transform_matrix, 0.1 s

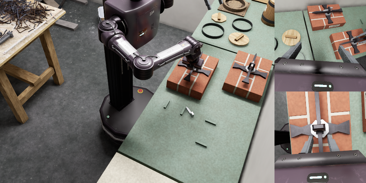R 407 118 103, -12 41 -91, 96 28 0, 42. L 278 466 307, 66 -11 -74, -5 -99 10, 110. Base. Camera 973 -944 1252, -45 47 -76, 72 69 0
right matrix: -0.255 0.960 -0.118 0.407 0.869 0.281 0.408 0.118 0.425 0.001 -0.905 0.103; gripper: 0.042
left matrix: 0.745 -0.055 0.664 0.278 0.027 -0.993 -0.112 0.466 0.666 0.102 -0.739 0.307; gripper: 0.110
base: 0.000 0.000 0.000

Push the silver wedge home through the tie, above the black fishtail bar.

right matrix: -0.251 0.961 -0.117 0.407 0.870 0.277 0.408 0.118 0.425 0.001 -0.905 0.107
left matrix: 0.746 -0.059 0.664 0.281 0.024 -0.993 -0.116 0.465 0.666 0.102 -0.739 0.307
